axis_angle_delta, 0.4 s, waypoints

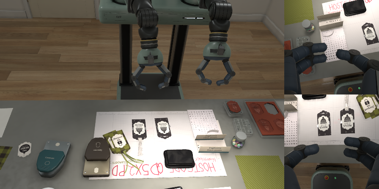R 585 -80 120, 49 9 -87, 3 -100 -8, 43, tips 0 -31 130, 12 29 131, -12 29 131. L 611 129 162, 57 -4 -82, -23 -97 -11, 15, tips 0 17 130, 12 -16 131, -12 -16 131. Camera 1225 -173 703, -72 6 -69, 5 100 4

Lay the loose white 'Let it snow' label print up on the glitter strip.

done
